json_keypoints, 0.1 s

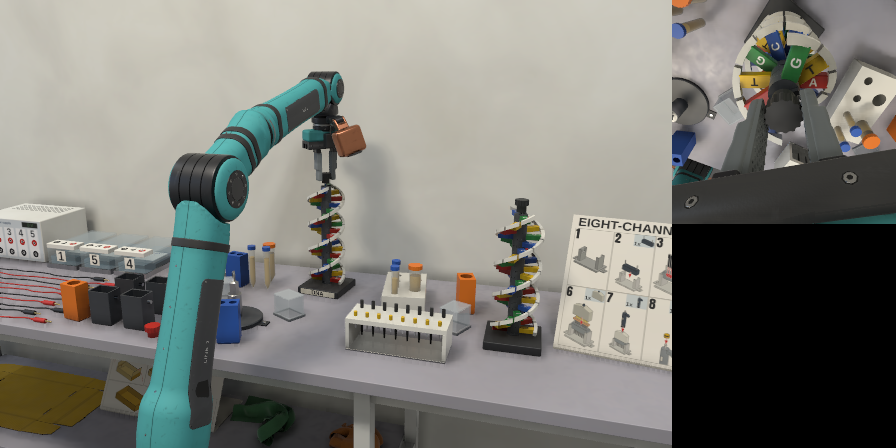R 761 164 317, 0 0 -100, 87 -50 0, 27. Base. Camera -493 -777 590, 78 57 -25, 58 -81 -1
{"arm": {"points": [761.0, 163.8, 437.4, 740.8, 175.4, 317.4, 781.5, 152.2, 317.4]}, "base": [0.0, 0.0, 0.000]}

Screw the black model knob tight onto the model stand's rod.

{"arm": {"points": [761.0, 163.5, 437.0, 748.1, 181.0, 317.0, 774.1, 145.6, 317.0]}, "base": [0.2, 0.1, 0.000]}
